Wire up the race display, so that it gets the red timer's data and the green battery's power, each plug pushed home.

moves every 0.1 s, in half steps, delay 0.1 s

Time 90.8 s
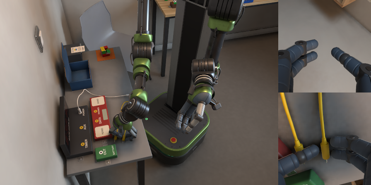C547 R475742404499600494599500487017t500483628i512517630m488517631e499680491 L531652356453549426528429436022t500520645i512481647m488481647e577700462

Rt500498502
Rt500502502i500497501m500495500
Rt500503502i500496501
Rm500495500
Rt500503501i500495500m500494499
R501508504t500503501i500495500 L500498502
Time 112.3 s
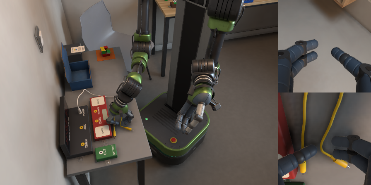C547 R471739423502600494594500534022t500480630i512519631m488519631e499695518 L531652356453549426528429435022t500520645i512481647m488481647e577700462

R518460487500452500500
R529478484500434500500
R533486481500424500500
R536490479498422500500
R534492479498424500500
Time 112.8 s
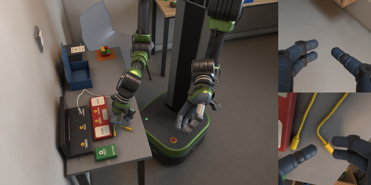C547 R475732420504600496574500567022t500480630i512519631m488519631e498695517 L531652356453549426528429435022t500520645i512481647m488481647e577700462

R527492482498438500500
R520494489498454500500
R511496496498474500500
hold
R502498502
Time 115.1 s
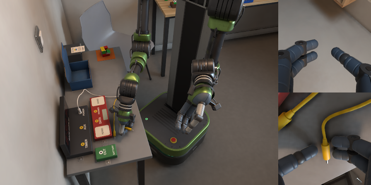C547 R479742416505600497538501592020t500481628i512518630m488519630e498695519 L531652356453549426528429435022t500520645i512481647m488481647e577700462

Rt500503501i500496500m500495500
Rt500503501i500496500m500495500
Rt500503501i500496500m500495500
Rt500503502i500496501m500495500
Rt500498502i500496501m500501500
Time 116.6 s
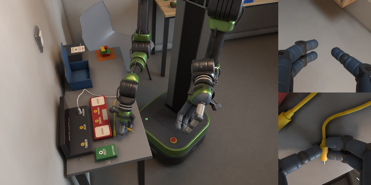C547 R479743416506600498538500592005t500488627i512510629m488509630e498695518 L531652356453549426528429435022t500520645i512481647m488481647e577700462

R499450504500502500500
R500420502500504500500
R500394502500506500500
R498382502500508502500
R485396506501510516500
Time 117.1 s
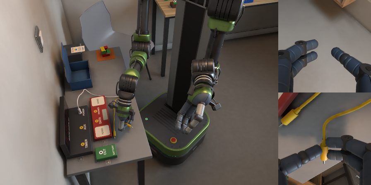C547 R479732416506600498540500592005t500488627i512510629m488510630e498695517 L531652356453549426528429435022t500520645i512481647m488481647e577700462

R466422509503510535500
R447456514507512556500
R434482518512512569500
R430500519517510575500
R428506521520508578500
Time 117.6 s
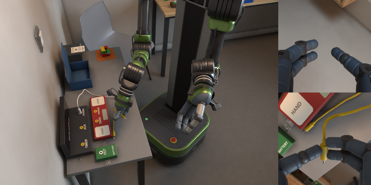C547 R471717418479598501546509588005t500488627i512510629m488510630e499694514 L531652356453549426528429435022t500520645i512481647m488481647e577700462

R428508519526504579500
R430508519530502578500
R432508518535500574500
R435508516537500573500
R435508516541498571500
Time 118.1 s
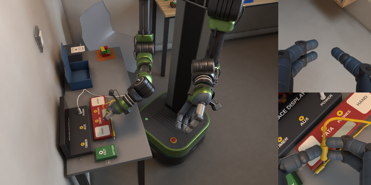C547 R455718422431570519541517589005t500488627i512510629m488510630e502693513 L531652356453549426528429435022t500520645i512481647m488481647e577700462

R437510516544496570500
R441516517547494564500
R449524516548492556500
R466532513540494541500
R483536507531496523500
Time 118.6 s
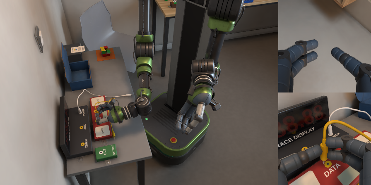C547 R441720425407521532533505594005t500488627i512510629m488510630e502692509 L531652356453549426528429435022t500520645i512481647m488481647e577700462

R495526503517498511500
R499514504
hold
hold
hold
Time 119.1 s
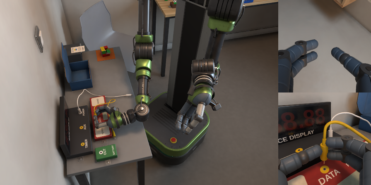C547 R439724426405506532531495595005t500488627i512510629m488510630e501690506 L531652356453549426528429435022t500520645i512481647m488481647e577700462

hold
R500510500507500497500
R498520500511500494500
R498522500511500496500
R500516500507500497500
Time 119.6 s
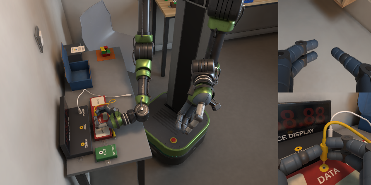C547 R439726426405506532531492595005t500488627i512510629m488510630e501690506 L531652356453549426528429435022t500520645i512481647m488481647e577700462

R500512502
R500508502
R500506502
hold
hold
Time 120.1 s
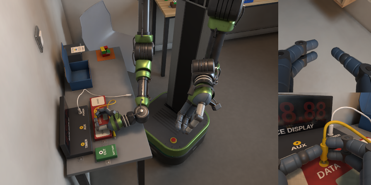C547 R439728426405506532531488594005t500488627i512510629m488510630e501689504 L531652356453549426528429435022t500520645i512481647m488481647e577700462

hold
hold
R499506504t500512492i500489494m500488493
R499512504t500515490i500487493m500486492
R499516504t500516489
R501520504498500498500m500486492
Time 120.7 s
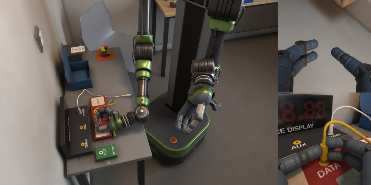C547 R439729426405506532531489594004t500489627i512510629m488509630e501689504 L531652356453549426528429435022t500520645i512481647m488481647e577700462

R501520504i500487492
R501524504i500486492m500485491
R499528506501500496500
R499532506
R499530506
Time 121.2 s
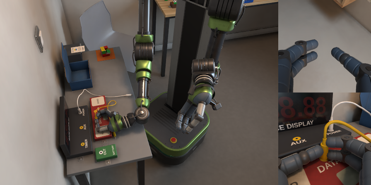C547 R439732426405507532531489594003t500490626i512510630m488510630e501688502 L532652356453549426528429436022t500520645i512481647m488481647e577700462

R499534508501500496500
R499534508
R499530508
R497516506502500500500
R495502505504500503500
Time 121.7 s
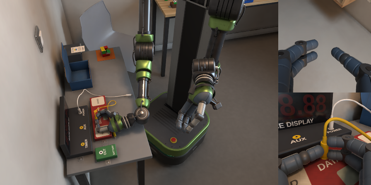C547 R439732425406509532531489594003t500490626i512511631m488510631e501687501 L532651356453548426528429436022t500520645i512481647m488481647e577700462

R495496505503500505500
R497494506
hold
R497496504
hold
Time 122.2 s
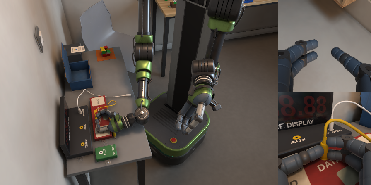C547 R439732425405507532531488594003t500490626i512511630m488510630e501689503 L531652355453549426528429435022t500520645i512481647m488481647e577700462

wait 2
Rt500511493i500489493m500488493
Rt500504498i500496498m500496498
Rt500499500i500501500m500501500
Rt500498500i500502500m500502500
Rt500497500i500503500m500503500
Rt500496500i500504500m500504500
Rt500491502i500507500m500509500
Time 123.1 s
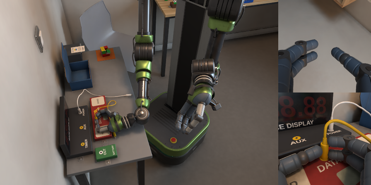C547 R439731426405506532531488594008t500488626i512513631m488512630e501688502 L531652356453549426528429435022t500520645i512481647m488481647e577700462

Rt500490504m500507500
Rt500494503i500503500
Rt500499502m500501500
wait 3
R514496498
R530490492
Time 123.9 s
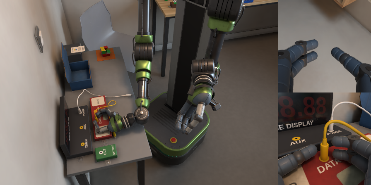C547 R439731426405506532531488594022t500480629i512519631m488519631e501688502 L531652356453549426528429435022t500520645i512481647m488481647e577700462

R555470484496500499500
R568450478493502495500
R567438474480506483500
R555442474468510469500
R537456473456514457500
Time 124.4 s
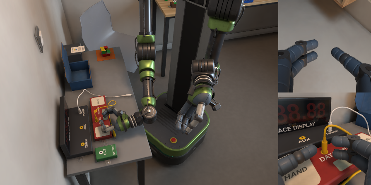C547 R449725422406511532532491594022t500480629i512519631m488519631e505688502 L531652356453549426528429435022t500520645i512481647m488481647e577700462

R524470475449518450500
R518478476446520443500
R516482476445520441500
R516482476445522439500
R516484478445522439500
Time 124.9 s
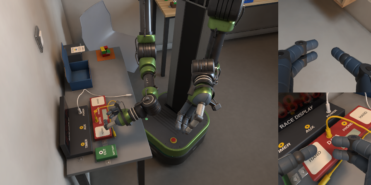C547 R456719416422555531544511589022t500480629i512519631m488519631e504688501 L531652356453549426528429435022t500520645i512481647m488481647e577700462

R516484476447524437500
R516486476451524436500
R518484475454524432500
R518486475458524431500
R518492475462524429500
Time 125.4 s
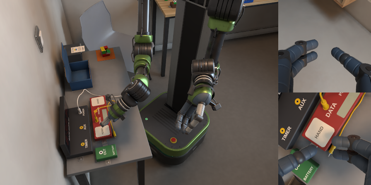C547 R460717410461591513565517574022t500480629i512519631m488519631e499687500 L531652356453549426528429435022t500520645i512481647m488481647e577700462

R516504476468524434500
R511540483479516452500
R505574493488510474500
R502584500
R502568502
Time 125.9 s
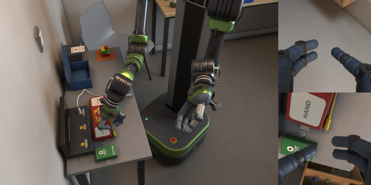C547 R464722405502600496579501562022t500480629i512519631m488519631e493687501 L531652356453549426528429435022t500520645i512481647m488481647e577700462

R502538502
hold
R500504502
hold
hold
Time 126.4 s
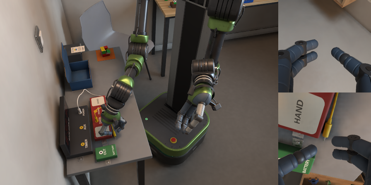C547 R464731405503600495579501561022t500480629i512519631m488519631e494688502 L531652356453549426528429435022t500520645i512481647m488481647e577700462

R506510499500496498500
R511524496500494498500
R513538494500494498500
R511542494498496498500
R507542497
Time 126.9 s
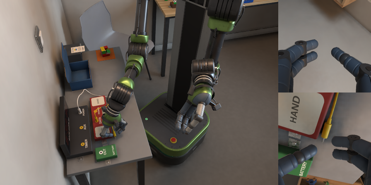C547 R465735404504600496578500563022t500480629i512519631m488519631e494688502 L531652356453549426528429435022t500520645i512481647m488481647e577700462

R504536501498498500500
R502524502
hold
R505502507500500500500
R510500512
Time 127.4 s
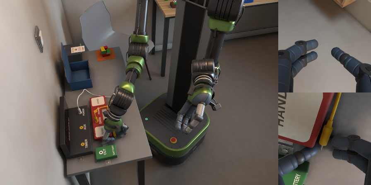C547 R466742403504600495577500564022t500480629i512519631m488519631e494688503 L531652356453549426528429435022t500520645i512481647m488481647e577700462

R518500517
R521500520
R523500522
R525500522
R525500520
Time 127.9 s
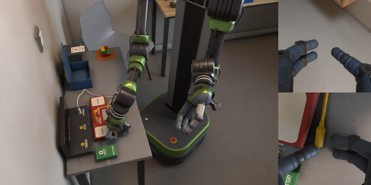C547 R470742406504600495577500564022t500480629i512519631m488519631e496690505 L531652356453549426528429435022t500520645i512481647m488481647e577700462

R524500516
R511500508
R496500501
R490500498
Rt500499501
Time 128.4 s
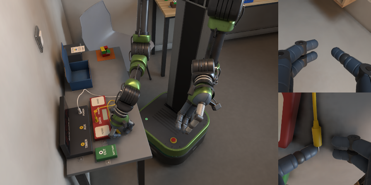C547 R473742408504600495577500564022t500480629i512519631m488519631e497691508 L531652356453549426528429435022t500520645i512481647m488481647e577700462

hold
hold
hold
R507498507500494500500
R514498512500490500500t500498501
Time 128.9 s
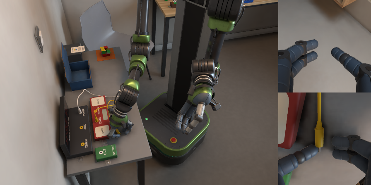C547 R472742408504600495577500564021t500481629i512519631m488519631e497691508 L531652356453549426528429435022t500520645i512481647m488481647e577700462

R522500518500490500500
R522500518t500499501
R516500515
R507500507
R492502499t500501500
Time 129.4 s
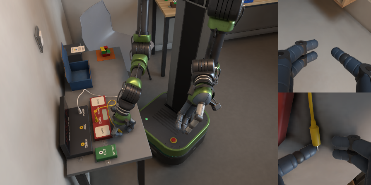C547 R476742411504600495574500568024t500478630i512519631m488519631e498692511 L531652356453549426528429435022t500520645i512481647m488481647e577700462

R479502495
R474502496
R479500505
R485500516
R490500525
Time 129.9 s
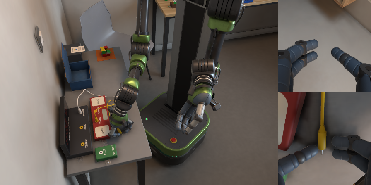C547 R472742410505600496574500568021t500481629i512519631m488519631e497692510 L531652356453549426528429435022t500520645i512481647m488481647e577700462

R497500532
R503500535
R509500534t500499500
R513500532
R513500522
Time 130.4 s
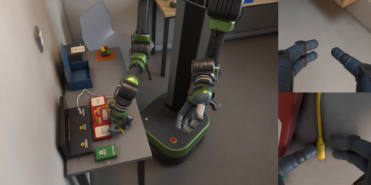C547 R472742417504600495574500568023t500479630i512519631m488519631e497695516 L531652356453549426528429435022t500520645i512481647m488481647e577700462

R508500513
hold
hold
hold
R496500497500510502500
R493500493500520502500
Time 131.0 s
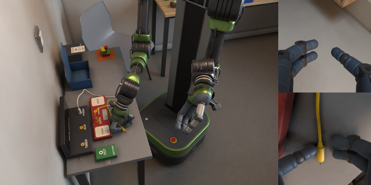C547 R473742418505600496574500568023t500479629i512519631m488519631e498695518 L531652356453549426528429435022t500520645i512481647m488481647e577700462

R495500491
R500502490500512500500t500500501
R503506494
R502510498
R502512500
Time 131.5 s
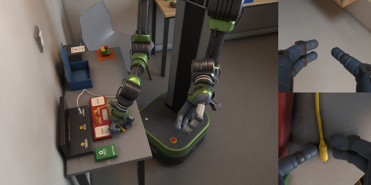C547 R473742416503600495580500560021t500481629i512519631m488519631e498694515 L531652356453549426528429435022t500520645i512481647m488481647e577700462

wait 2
R502510502t500498502
hold
Rt500502502i500496501m500496500
Rt500503501m500495500
Rt500504501i500495500m500495500
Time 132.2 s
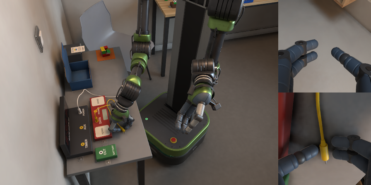C547 R473742416503600495580501560020t500482628i512518630m488518630e498694515 L531652356453549426528429435022t500520645i512481647m488481647e577700462

Rt500504501i500495500m500495500
Rt500504501i500495500m500495500
Rt500503501m500495500
Rt500498502i500496501m500500499
Rt500501500i500499500m500498499
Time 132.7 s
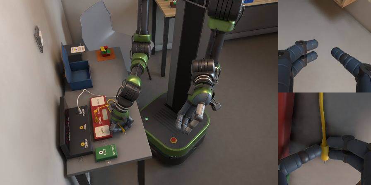C547 R473742416503600495580501560008t500487628i512511630m488512631e498694515 L531652356453549426528429435022t500520645i512481647m488481647e577700462

Rt500505497i500497498m500496497
Rt500509495i500495497m500492497
R501508504t500509495i500494497m500492496
hold
hold
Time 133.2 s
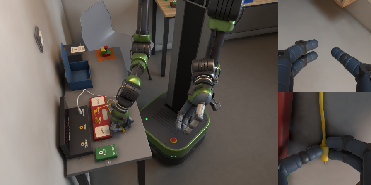C547 R473743416503600495580501560005t500488627i512510629m488511630e498694515 L531652356453549426528429435022t500520645i512481647m488481647e577700462

R501496504
R501482504
R499454504
R500422502
R500396502
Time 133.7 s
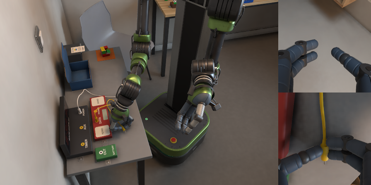C547 R473739416503600495580500560005t500489627i512510630m488511630e498694515 L531652356453549426528429435022t500520645i512481647m488481647e577700462

R498384500500498502500
R487396492501496516500
R472416484503494533500
R457450475506492552500
R446478467510488566500
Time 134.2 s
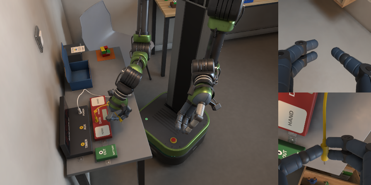C547 R470718414492600496578509562005t500489627i512510630m488511630e498692510 L531652356453549426528429435022t500520645i512481647m488481647e577700462

R441496464513484573500
R439502464517478575500
R439502464519474574500
R440504466521472572500
R440504466525468571500
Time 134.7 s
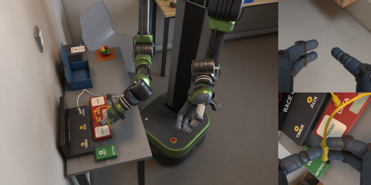C547 R456717407444583502556537574005t500489627i512510630m488511630e501690505 L531652356453549426528429435022t500520645i512481647m488481647e577700462

R442504469528466567500
R442504469530464565500
R442506471533464562500
R444506471535462560500
R442506473538460557500
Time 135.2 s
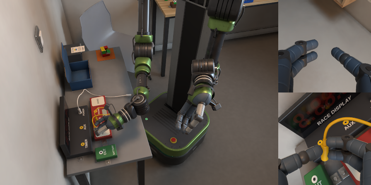C547 R443717399412547497516536592005t500489627i512510630m488511630e500689503 L531652356453549426528429435022t500520645i512481647m488481647e577700462

R443506475540458555500
R443506475540456553500
R447510478539458549500
R450516480536462542500
R466528487526474528500
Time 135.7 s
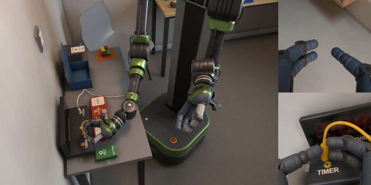C547 R430718393403513478478506597005t500489627i512510630m488511630e496689505 L531652356453549426528429435022t500520645i512481647m488481647e577700462

R481534493516484517500
R494526499
hold
hold
hold
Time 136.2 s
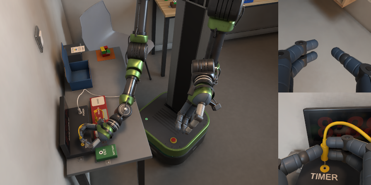C547 R427723391405506469469494595005t500489627i512510630m488511630e493689504 L531652356453549426528429435022t500520645i512481647m488481647e577700462

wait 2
R500508500502500502500
R498516498505500507500
R498518498
R500514500
R500510502
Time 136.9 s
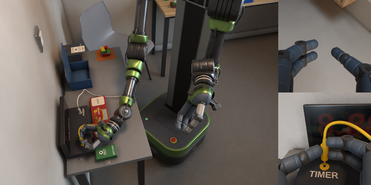C547 R427725391405504469469492595005t500489627i512510630m488511630e492687502 L531652356453549426528429435022t500520645i512481647m488481647e577700462

R501508504
R502504502
hold
hold
R500500502
